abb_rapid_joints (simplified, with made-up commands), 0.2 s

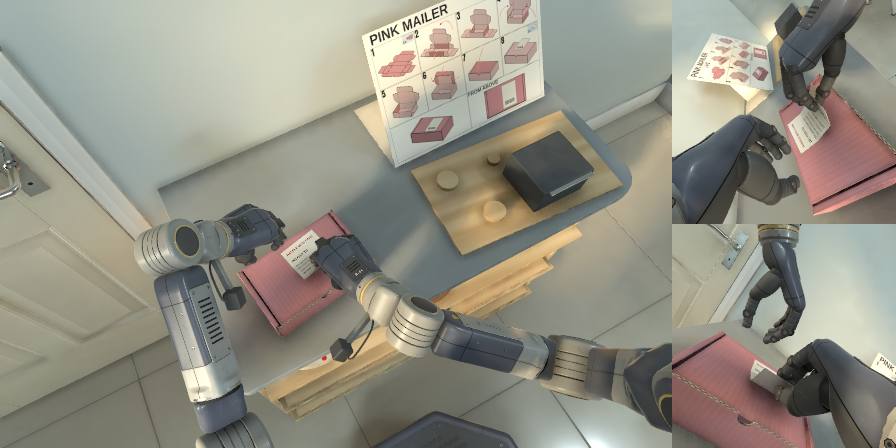R joints 0 20 -48 101 -28 -62 44, 520 51 99, 49 11 -87, 85 18 50, 0, tips 16 44 123, 23 53 125, 3 54 123, -12 48 120, -28 53 109. L joints 19 53 -26 70 56 -95 -64, 587 138 122, 15 2 -99, -19 98 -1, 30, tips 15 -25 125, 21 -69 125, 4 -70 125, -13 -70 121, -28 -72 109. Torso joints 550. Base. Camera 190 149 915, 43 -17 -89, -46 -88 -6
T_ROB_R: MoveAbsJ [-0.5,20.2,-48.5,101.1,-27.8,-62.1,44.1], v10, fine, tool0;
T_ROB_R: g_MoveTo 0.0;
T_ROB_R: Set_thumb [16.4,44.0,122.7];
T_ROB_R: Set_index [22.5,53.1,124.6];
T_ROB_R: Set_middle [3.4,54.2,123.1];
T_ROB_R: Set_ring [-11.9,47.8,120.2];
T_ROB_R: Set_little [-27.8,53.4,109.3];
T_ROB_L: MoveAbsJ [19.2,53.0,-26.1,69.7,55.7,-94.6,-63.8], v10, fine, tool0;
T_ROB_L: g_MoveTo 29.6;
T_ROB_L: Set_thumb [15.1,-24.8,124.7];
T_ROB_L: Set_index [21.1,-69.2,125.2];
T_ROB_L: Set_middle [4.0,-69.7,125.1];
T_ROB_L: Set_ring [-12.5,-70.0,121.4];
T_ROB_L: Set_little [-27.9,-72.0,109.5];
Set_torso [549.5];
Set_base [0.0,0.0,0.0];

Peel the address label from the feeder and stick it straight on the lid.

T_ROB_R: MoveAbsJ [-1.8,20.9,-48.3,100.5,-29.1,-63.7,45.9], v30, fine, tool0;
T_ROB_R: g_MoveTo 0.1;
T_ROB_R: Set_thumb [18.9,66.0,111.5];
T_ROB_R: Set_index [19.2,34.4,114.7];
T_ROB_R: Set_middle [5.1,45.2,117.8];
T_ROB_R: Set_ring [-11.9,47.7,120.2];
T_ROB_R: Set_little [-27.7,53.6,109.3];
T_ROB_L: g_MoveTo 30.2;
T_ROB_L: Set_thumb [15.3,-24.8,124.7];
T_ROB_L: Set_index [21.1,-70.1,125.2];
T_ROB_L: Set_middle [4.7,-69.5,125.2];
T_ROB_L: Set_ring [-12.6,-69.9,121.5];
T_ROB_L: Set_little [-27.8,-71.9,109.5];
Set_base [0.0,0.1,0.0];
